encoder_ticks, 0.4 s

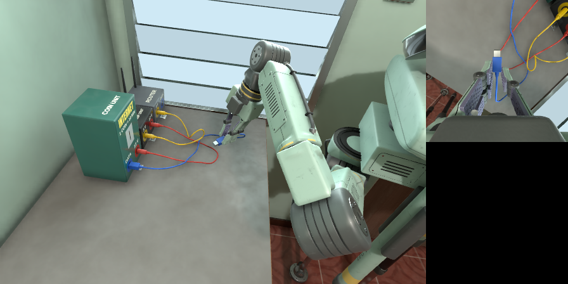R joints -81 112 49 127 -118 -100 -118, 560 45 131, 28 5 -96, 84 -50 22, 16. Torso joints 475. Base. Camera 416 606 597, 24 -72 -65, -92 -38 8
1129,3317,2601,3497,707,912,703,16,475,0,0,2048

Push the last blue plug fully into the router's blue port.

1345,3338,2734,3371,809,947,937,0,474,0,0,2048
